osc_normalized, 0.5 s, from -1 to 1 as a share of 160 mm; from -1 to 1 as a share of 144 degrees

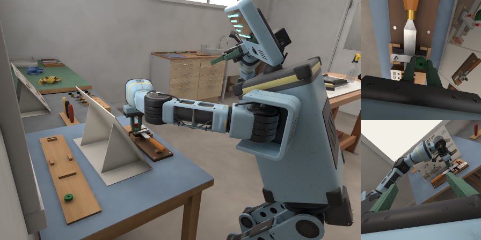R 368 -72 418, 40 84 -37, 78 -52 -34, 110. L 646 185 71, -1 0 -100, 43 90 0, 23. Base. Camera -88 932 567, 50 -77 -39, -82 -56 7

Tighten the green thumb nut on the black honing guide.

[0.000, 0.000, 0.000, 0.000, 0.000, 0.000, -1.00, 0.000, 0.000, 0.000, 0.000, 0.000, 0.047, 0.38, 0.000, 0.000, 0.000]
